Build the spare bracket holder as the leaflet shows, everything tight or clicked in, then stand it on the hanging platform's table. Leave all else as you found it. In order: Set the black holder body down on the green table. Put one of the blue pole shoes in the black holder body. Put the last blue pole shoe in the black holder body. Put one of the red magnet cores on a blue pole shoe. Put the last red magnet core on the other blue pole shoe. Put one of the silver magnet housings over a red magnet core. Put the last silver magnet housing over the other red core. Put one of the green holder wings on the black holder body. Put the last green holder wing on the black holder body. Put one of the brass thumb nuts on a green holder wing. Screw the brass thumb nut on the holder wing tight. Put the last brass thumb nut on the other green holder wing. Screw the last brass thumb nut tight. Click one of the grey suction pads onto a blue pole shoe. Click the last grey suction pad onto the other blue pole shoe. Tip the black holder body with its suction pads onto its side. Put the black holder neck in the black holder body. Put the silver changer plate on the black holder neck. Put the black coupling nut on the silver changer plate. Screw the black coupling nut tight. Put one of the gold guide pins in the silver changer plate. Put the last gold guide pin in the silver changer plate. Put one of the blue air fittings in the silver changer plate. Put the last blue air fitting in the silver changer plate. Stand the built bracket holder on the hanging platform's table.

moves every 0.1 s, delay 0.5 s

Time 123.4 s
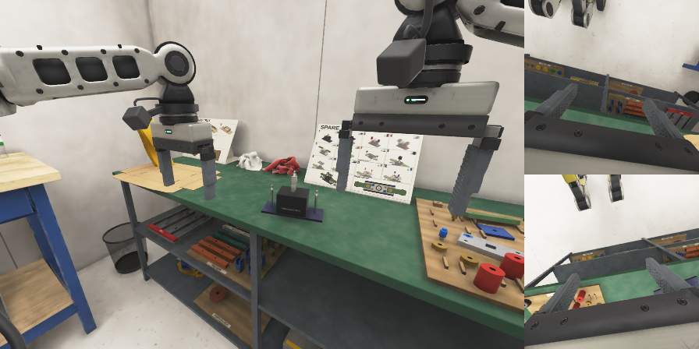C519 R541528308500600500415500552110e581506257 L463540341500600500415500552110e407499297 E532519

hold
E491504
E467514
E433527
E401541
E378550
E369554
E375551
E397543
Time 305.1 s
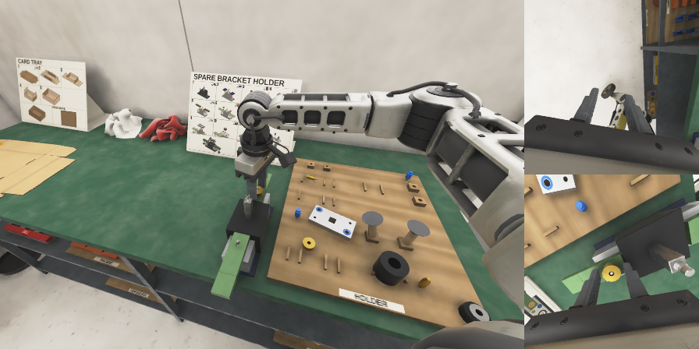C540 R497594343500600500452500412028e566534323 L375574247500600500561500579043e380541179 E480540

R500500500500536500500
R500500500500550500500
R500500500500554500500e501497500
R500500500500554500500
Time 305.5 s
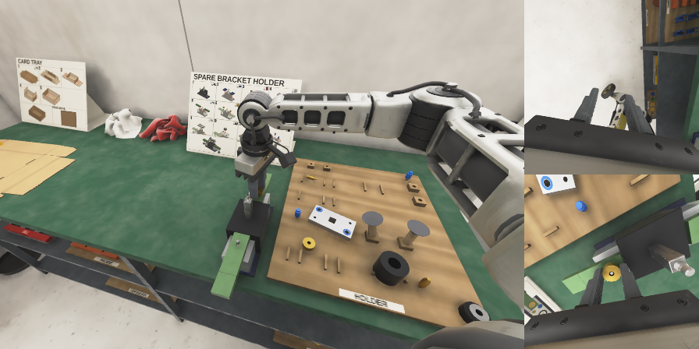C540 R497594343500600500450500414028e566534323 L375574247500600500561500579043e380541179 E480540

R500500500500554500500
R500500500500554500500
R500500500500554500500
R500500500500554500500
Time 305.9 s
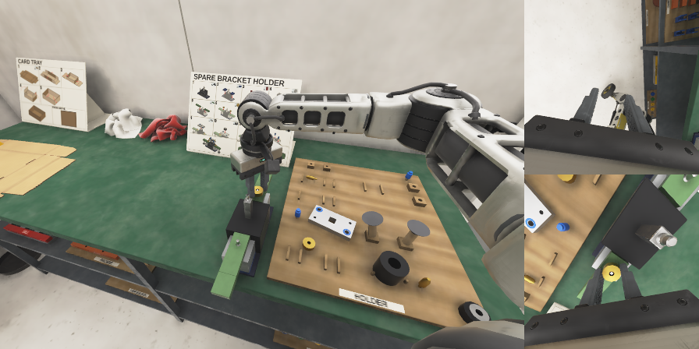C540 R497594343500600500404500470028e566533323 L375573247500600500561500579043e380541179 E480540

R501500500500554500500
R501500500500554500500
R501500500500553500500
R501500500500554500500e500498500
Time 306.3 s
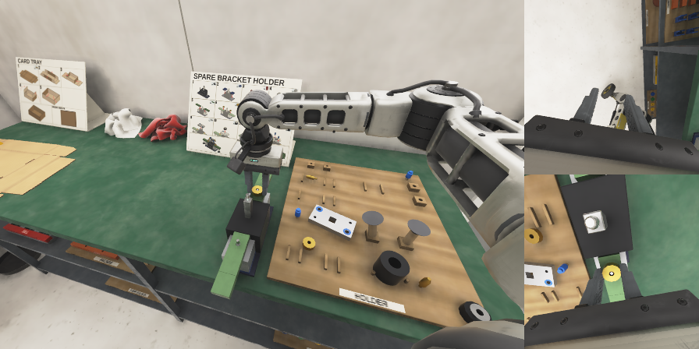C540 R496594343500600500413500550028e566534323 L375573247500600500561500579043e380541179 E480540

R501500500500554500500
R501500500500554500500
R501500500500554500500
R501500500500554500500
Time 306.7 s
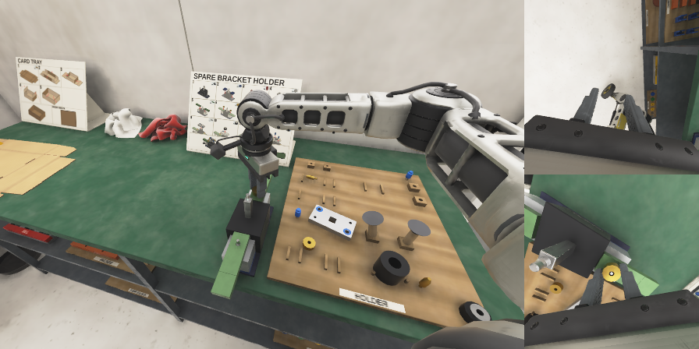C540 R496594343500600500467500594028e566535323 L375573247500600500561500579043e381541179 E480540

R501500499500554500500
R501500499500554500500e501498500
R501500499500554500500
R501500499499554500500
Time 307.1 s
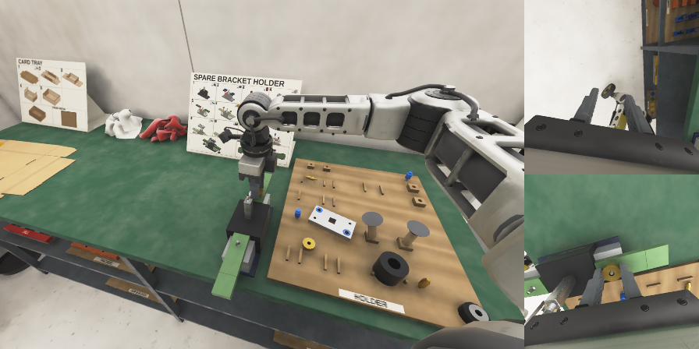C540 R496595343500600500547500588028e566535323 L375574247501600500561500579043e381541179 E480540

R500500499499554500500
R500500499499554500500
R500500499500553500500
R500500499500553500500
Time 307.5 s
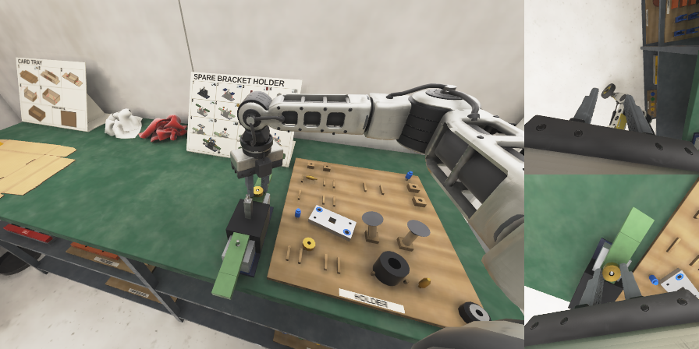C540 R497594343500600500599500515028e566535323 L375573247500600500561500579043e381541179 E480540

R500500499499554500500e500499500
R500500499499554500500
R500500499500554500500
R500500499500540500500
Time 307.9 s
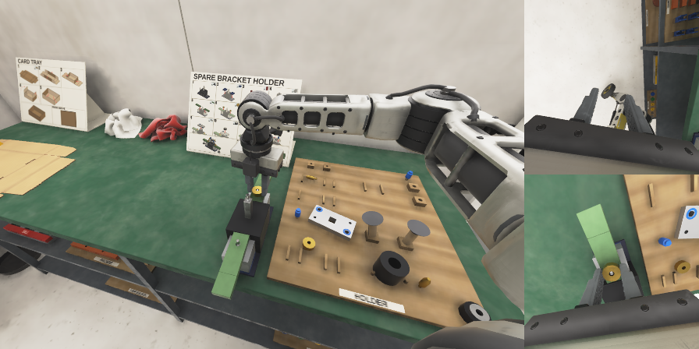C540 R497594343500600500579500438028e566535323 L375573247500600500561500579043e380541179 E480540

R500500499500518500500
hold
hold
hold
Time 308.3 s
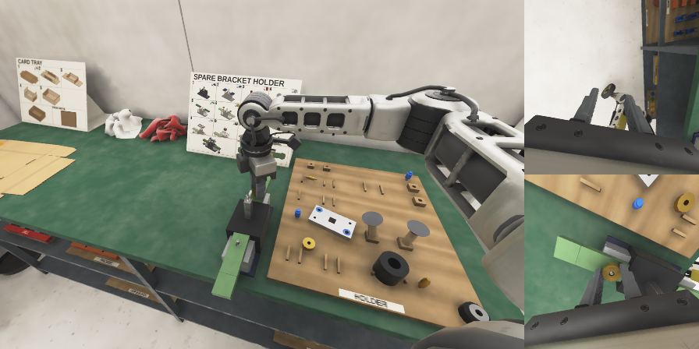C540 R497594343500600500511500401028e566536323 L375574247500600500561500579043e381541179 E480540

hold
hold
hold
hold
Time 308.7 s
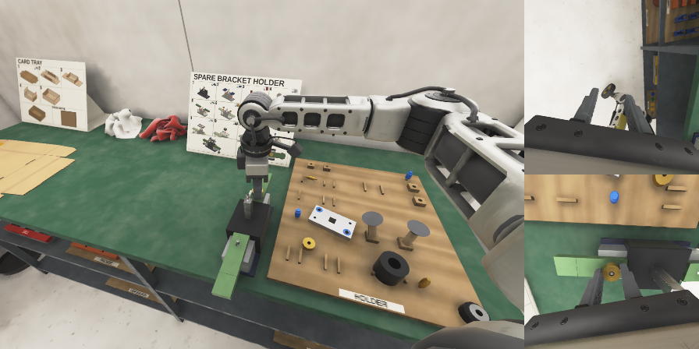C540 R497594343500600500502500400028e566536323 L375574247500600500561500579043e381541179 E480540

hold
hold
hold
hold
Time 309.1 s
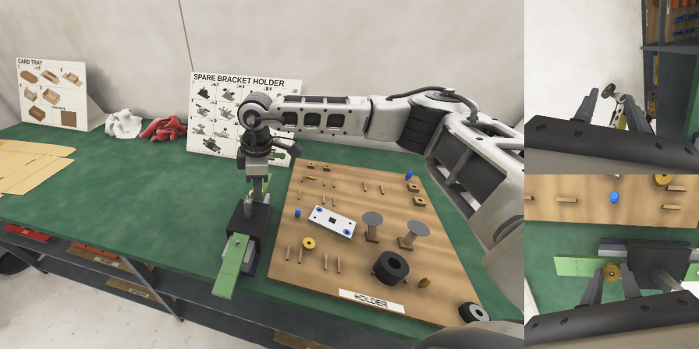C540 R497594343500600500502500400028e566536323 L375574247500600500561500579043e381541179 E480540

hold
hold
hold
hold
hold
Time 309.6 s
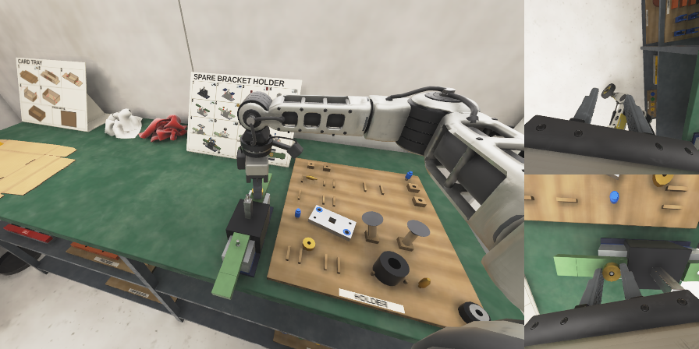C540 R497594343500600500502500400028e566536323 L375574247500600500561500579043e381541179 E480540

R500500500500499500514
R500500500500499500511
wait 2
R500500500500495500500
R500500500500476500500
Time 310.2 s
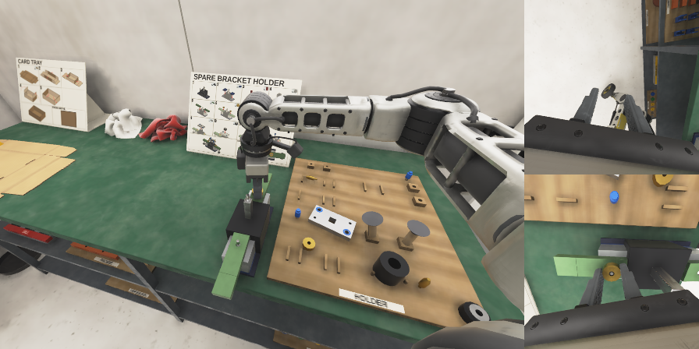C540 R497594343500600500502500400028e566536323 L375574247500600500561500579043e381541179 E480540

R500500500500456500500
R500500500500448500500
R500500500500448500500
R500500500500448500500e500497500
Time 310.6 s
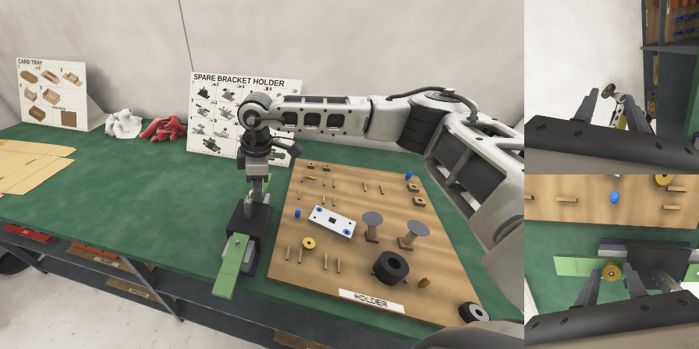C540 R497594343500600500504500400039e566536323 L375574247500600500561500579043e381541179 E480540

R500500500500447500500
R500500500500447500500
R500500500500447500500
R500500500500447500500
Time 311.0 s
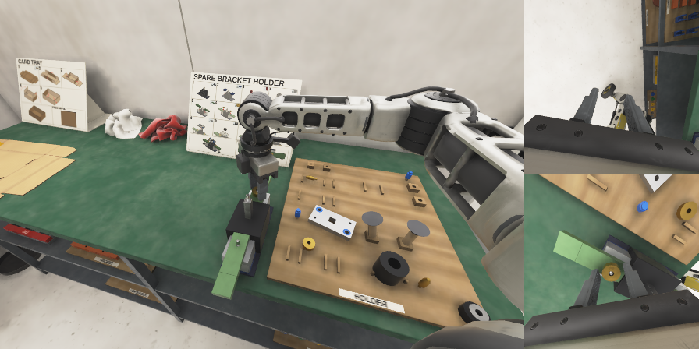C540 R497594343500600500563500423039e566536323 L375574247500600500561500579043e381541179 E480540

R500500500500447500500
R500500500500448500500
R500500500500448500500
R500500500500447500500
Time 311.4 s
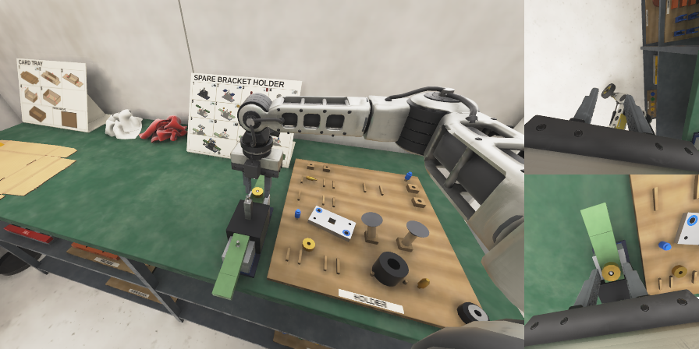C540 R497595343500600500600500502039e566536323 L375574247500600500561500579043e381541179 E480540

R500500500500447500500e501497500
R500500500500447501500
R500499500500447500500
R500499500500448500500
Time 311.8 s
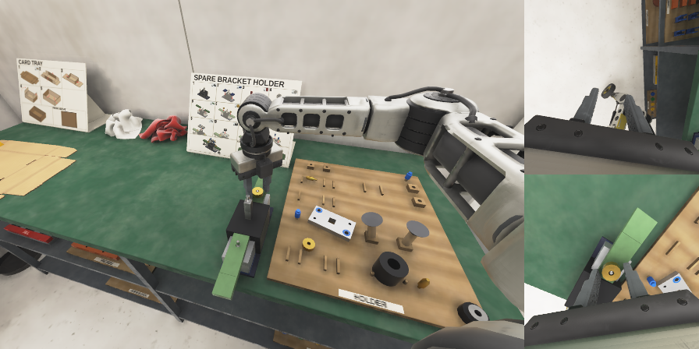C540 R497595343500600500575500566039e566536323 L375574247500600500561500579043e381541179 E480540

R500500500500448500500
R500501500500447500500
R500500500500447500500
R500500500500447500500
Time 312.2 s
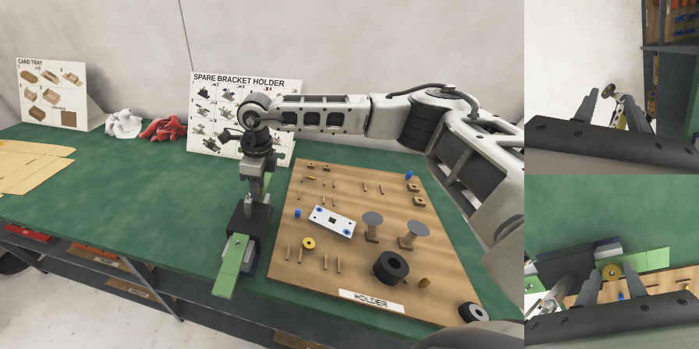C540 R497594343500600500494500600039e566535323 L375574247500600500561500579043e380541179 E480540

R500500500500448500500e501495500
R500500500500448500500
R500499500500447500500
R500500500500447500500
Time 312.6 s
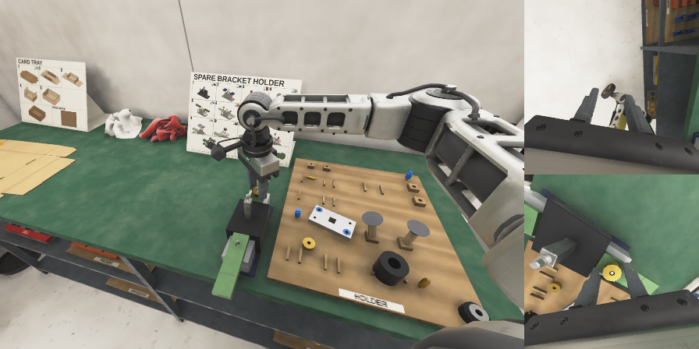C540 R497594343500600500424500565039e566535323 L375574247500600500561500579043e381541179 E480540

R500500500500452500500
R500500500500472500500
R500500500500491500500
hold
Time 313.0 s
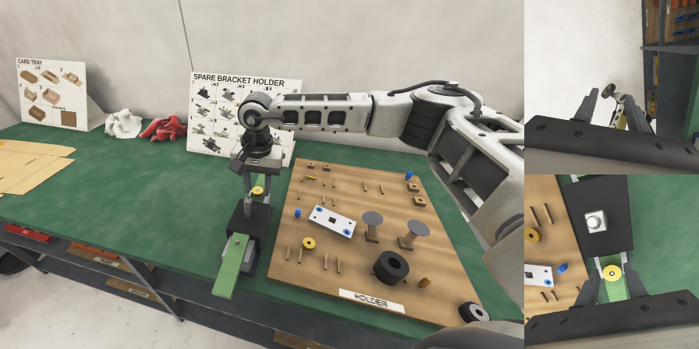C540 R497594343500600500400500500039e566534323 L375574247500600500561500579043e381541179 E480540

hold
R500500500500501500481
hold
hold
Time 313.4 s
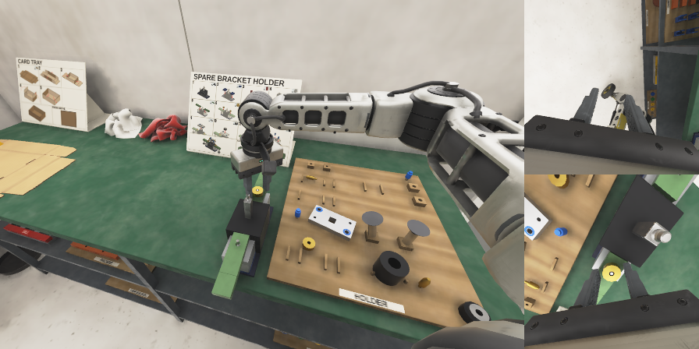C540 R497594343499600500415499447039e566534323 L375573247500600500561500579043e380541179 E480540

hold
R500500500500505500500
R500500500500524500500
R500500500500543500500
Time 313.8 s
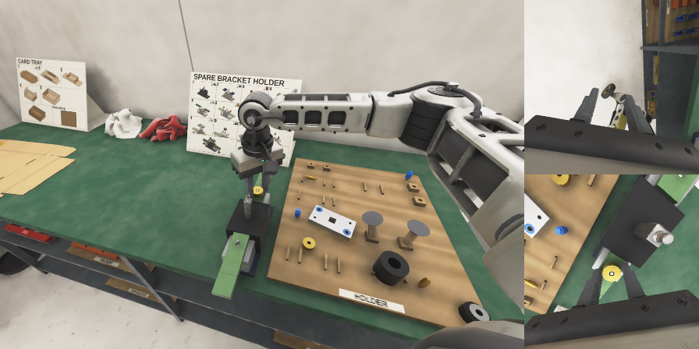C540 R497594343499600500415499448028e566534323 L375573247500600500561500579043e380541179 E480540

R500500501500551500500
R500500501500552500500
R500500501500552500500
R500501501500552500500e500498500
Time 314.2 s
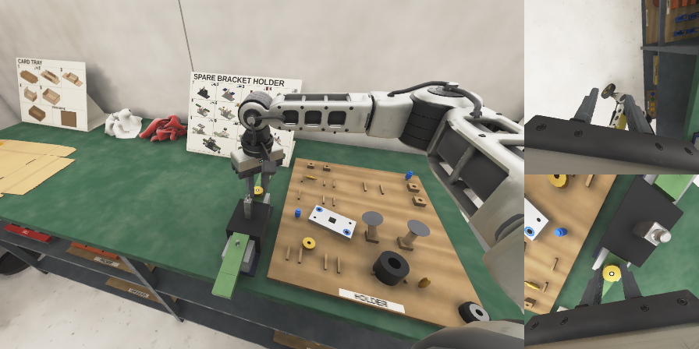C540 R497594343499600500404499471028e566534323 L375573247500600500561500579043e381541179 E480540

R501501500500552500500
R501501500500552500500
R501501500500552500500
R501501500500552500500
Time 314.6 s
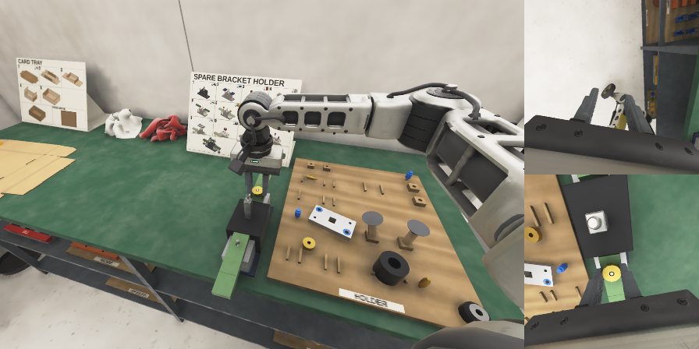C540 R496594343500600500408499538028e566535323 L375574247500600500561500579043e381541179 E480540

R501501500500552500500
R501501500500552500500e501497500
R501501500500552500500
R501501500499553500500
